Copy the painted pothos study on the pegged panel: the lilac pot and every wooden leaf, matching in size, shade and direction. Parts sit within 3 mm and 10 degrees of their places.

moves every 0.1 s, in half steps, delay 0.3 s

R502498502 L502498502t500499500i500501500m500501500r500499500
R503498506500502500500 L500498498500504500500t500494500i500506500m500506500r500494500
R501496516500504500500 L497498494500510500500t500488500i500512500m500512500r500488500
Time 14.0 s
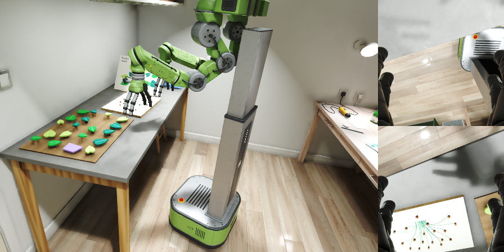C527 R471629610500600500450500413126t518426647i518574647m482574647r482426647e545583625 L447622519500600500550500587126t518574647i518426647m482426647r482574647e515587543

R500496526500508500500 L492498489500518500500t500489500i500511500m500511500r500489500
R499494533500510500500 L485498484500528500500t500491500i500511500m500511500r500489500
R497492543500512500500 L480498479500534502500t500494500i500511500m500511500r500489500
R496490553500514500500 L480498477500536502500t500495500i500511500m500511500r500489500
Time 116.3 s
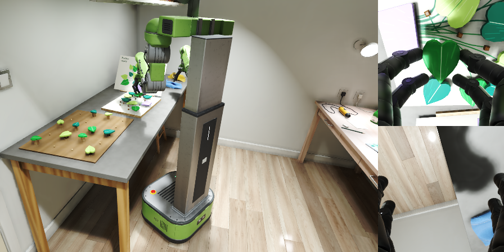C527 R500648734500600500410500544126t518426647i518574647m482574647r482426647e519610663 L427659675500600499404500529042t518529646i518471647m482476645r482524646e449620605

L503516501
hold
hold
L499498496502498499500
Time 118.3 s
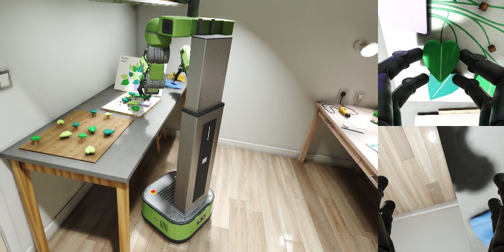C527 R500648734500600500410500544126t518426647i518574647m482574647r482426647e519610663 L431666680500600501403500526042t518529646i518471647m482476645r482524646e451624607

L501512496
hold
hold
hold
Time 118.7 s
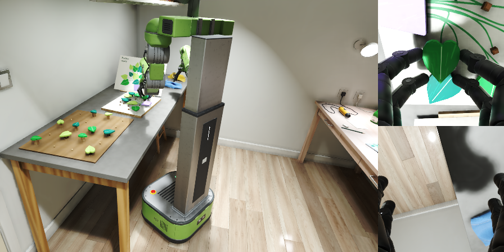C527 R500648734500600500410500544126t518426647i518574647m482574647r482426647e519610663 L431669680500600501403500526042t518529646i518471647m482476645r482524646e451625607

hold
hold
Lt500497500
L501498497t500499500i500502500
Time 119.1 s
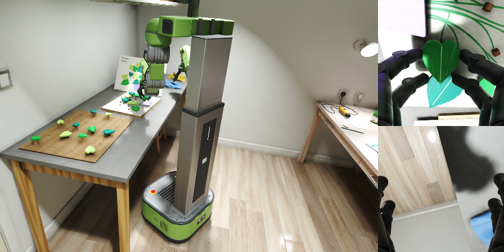C527 R500648734500600500410500544126t518426647i518574647m482574647r482426647e519610663 L431669680500600501403499526042t518529646i518471647m482476645r482523645e451625607

Lt500501500i500499500
L499498498m500499500r500501500
L499496498t500501500i500498500m500498500r500502500
L499494498t500502500i500498500m500497500r500504500
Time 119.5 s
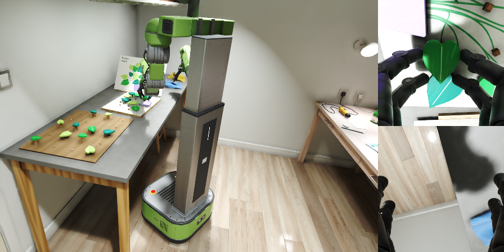C527 R500648734500600500410500544126t518426647i518574647m482574647r482426647e519610663 L431669680500600501403499526043t518530647i518471647m482476645r482524645e451625607

L501488497t500504500i500496500m500495500r500505500
L499482496t500502500i500499500m500495501r500505501
L491474486t500503500i500497500m500492501r500507501
L478470474500498500500r500506501
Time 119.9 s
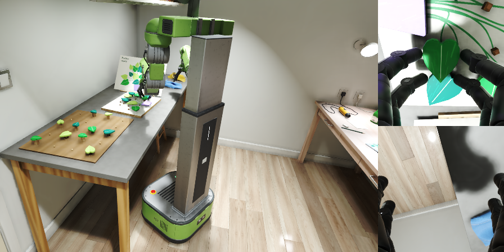C527 R500648734500600500410500544126t518426647i518574647m482574647r482426647e519610663 L431668680500600501403499526048t518532647i518468647m482473646r482527645e451624607

L460478450500494500500r500505500
L442486429500490500500m500498500
L433494415498490501500
L432498411498490501500
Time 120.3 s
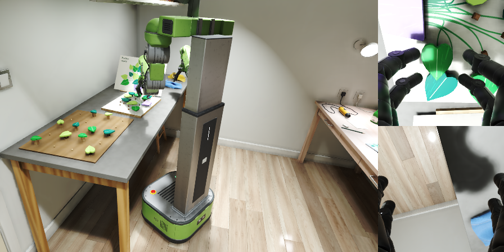C527 R500648734500600500410500544126t518426647i518574647m482574647r482426647e519610663 L427663675500600502403499524053t518535647i518466647m482466646r482534646e449624604

L432500411497488499500
L432500411497488499500
L434500411498490501500
L433500409498490501500
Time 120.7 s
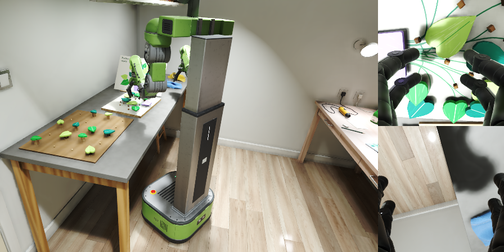C527 R500648733500600500410500544126t518426647i518574647m482574647r482426647e519610663 L412662657500600502401500516053t518535647i518465647m482465646r482535646e447626592

L435500408498488501500
L437500408498488501500
L440500406498488501500
L442500404498490501500
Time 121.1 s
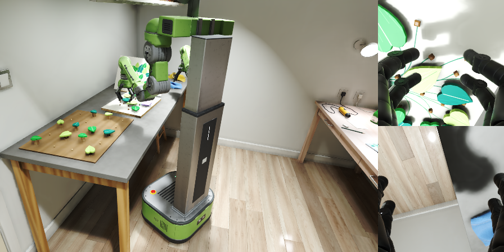C527 R500648734500600500410500544126t518426647i518574647m482574647r482426647e519610663 L398662638500600501400500508053t518535647i518465647m482465646r482535646e445626582

L444500403498490501500
L445500402498488501500
L449500401498488501500
L452500398498490501500
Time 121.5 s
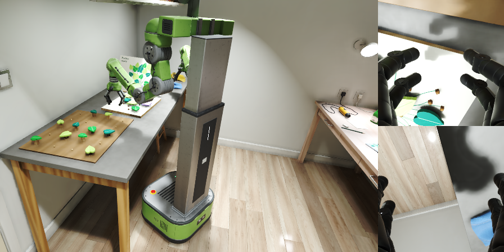C527 R500648733500600500410500544126t518426647i518574647m482574647r482426647e519610663 L386662618500600501400500500053t518535647i518465647m482465646r482535646e444626574

L457500399498490501500
L459500398498488501500
L461500397498488501500
L462500395498490501500
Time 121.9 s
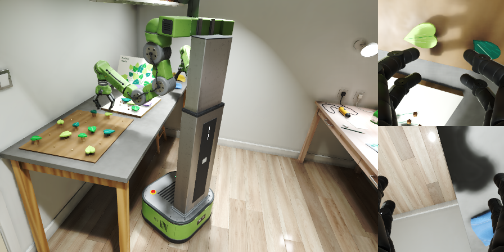C527 R500648733500600500410500544126t518426647i518574647m482574647r482426647e519610663 L375662597500600501400500492053t518535647i518465647m482465646r482535646e442625569

L466500395498490501500
L470498394499488503500
L472498393499488503500
L476500392498490501500
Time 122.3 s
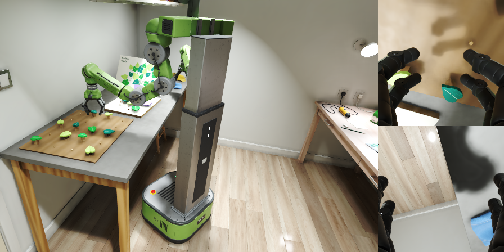C527 R500648733500600500410500544126t518426647i518574647m482574647r482426647e519610663 L367662575501600501401501484053t518535647i518465647m482465646r482535646e439624564

L478498391498490501500
L480498391498488501500
L482498392498488501500
L484498391498490501500
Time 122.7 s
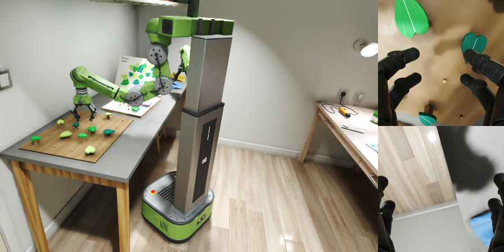C527 R500648733500600500410500544126t518426647i518574647m482574647r482426647e519610663 L362662552500600501403500476053t518535647i518465647m482465646r482535646e435623558

L486500391498490501500
L486498391498488501500
L486498393498488501500
L486498393498490501500
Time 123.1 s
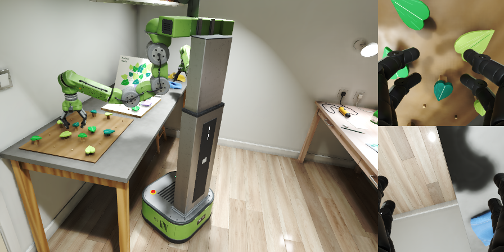C527 R500648733500600500410500544126t518426647i518574647m482574647r482426647e519610663 L358662529500600501405500468053t518535647i518465647m482465646r482535646e429621549

L488498398498490501500
L492498410498492501500
L496498434497494503500
L499498460497496503500
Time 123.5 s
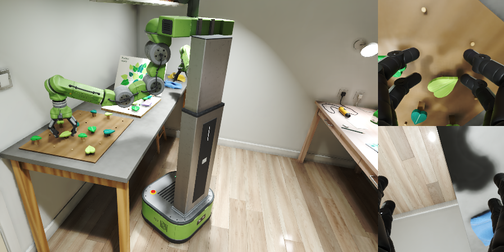C527 R500648733500600500410500544126t518426647i518574647m482574647r482426647e519610663 L355662506501600501408501461053t518535647i518465647m482465646r482535646e422617539

L501498485
L501496497
L503498501500500500500
hold
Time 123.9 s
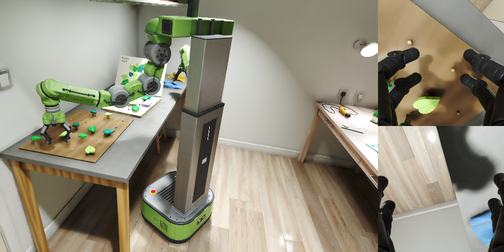C527 R500648733500600500410500544126t518426647i518574647m482574647r482426647e519610663 L354662496500600500409500458053t518535647i518465647m482465646r482535646e419615534

hold
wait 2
L503498503
hold
L503498503
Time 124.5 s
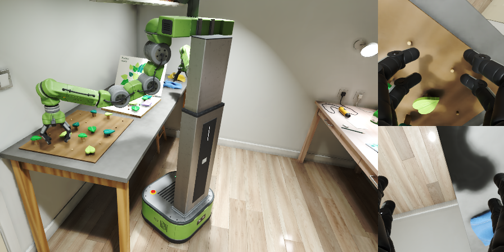C527 R500648733500600500410500544126t518426647i518574647m482574647r482426647e519610663 L354662496500600500409500458053t518535647i518465647m482465646r482535646e419615534

hold
hold
hold
B497497500
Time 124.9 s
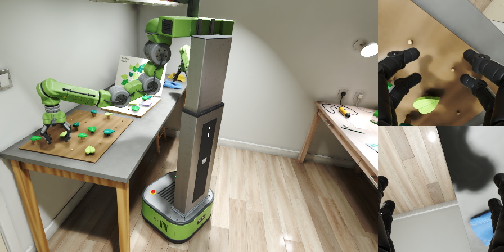C527 R500648733500600500410500544126t518426647i518574647m482574647r482426647e519610663 L354662497500600500409500458053t518535647i518465647m482465646r482535646e420615534

B489490500
B477480500
B467470500
B460464500
B459463500
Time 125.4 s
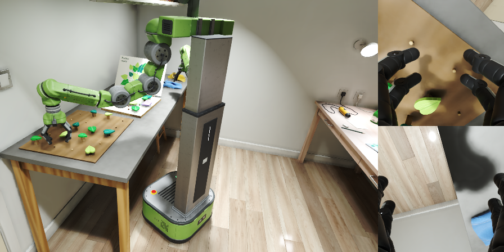C527 R503648733500600500410501544126t518426647i518574647m482574647r482426647e526610663 L357663497501600500409501458053t518535647i518465647m482465646r482535646e426615535

B461466500
B469472500
B479481501
hold
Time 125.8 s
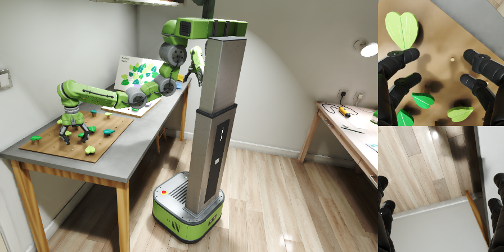C527 R528648734499600500410499544126t518426647i518574647m482574647r482426647e548610664 L382661498499600500409499458053t518535647i518465647m482465646r482535646e449615535

hold
hold
hold
hold
